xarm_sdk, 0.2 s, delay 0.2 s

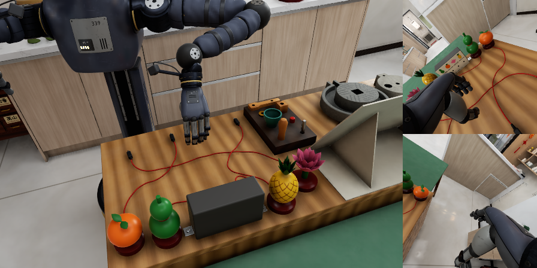R 558 -88 299, 0 0 -100, 100 0 0, 96, tips 15 -12 123, 21 106 124, 4 106 125, -13 107 122, -28 104 102. L 442 319 86, 1 -8 -100, -99 -13 0, 43, tips 15 -18 124, 21 -76 125, 4 -76 126, -13 -76 122, -28 -78 109. Base. Camera 1112 387 629, -78 -4 -63, 1 100 -7
right.set_servo_cartesian([557.8, -87.8, 298.5, -179.9, 0.0, 90.0])
right.set_gripper_position(850)
right.move_thumb(14.9, -12.0, 123.1)
right.move_index(21.1, 105.6, 124.2)
right.move_middle(3.9, 106.3, 125.3)
right.move_ring(-12.5, 106.7, 121.6)
right.move_little(-28.2, 104.4, 102.2)
left.set_servo_cartesian([441.7, 318.9, 85.9, -180.0, -4.6, -82.3])
left.set_gripper_position(378)
left.move_thumb(15.2, -18.0, 124.3)
left.move_index(20.6, -75.7, 125.1)
left.move_middle(3.9, -75.6, 125.5)
left.move_ring(-12.7, -75.7, 121.8)
left.move_little(-27.6, -78.1, 109.2)
base.move(0.0, 0.0, 0.0)

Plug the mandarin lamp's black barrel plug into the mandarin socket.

right.set_servo_cartesian([557.9, -87.9, 298.5, -180.0, 0.0, 90.0])
left.set_servo_cartesian([391.0, 279.2, 79.1, -180.0, -5.1, -124.2])
left.set_gripper_position(377)
left.move_thumb(15.2, -17.7, 124.4)
left.move_middle(3.9, -75.5, 125.6)
left.move_ring(-12.0, -75.4, 121.1)
left.move_little(-27.5, -78.3, 109.1)
base.move(-0.1, 0.0, 0.0)
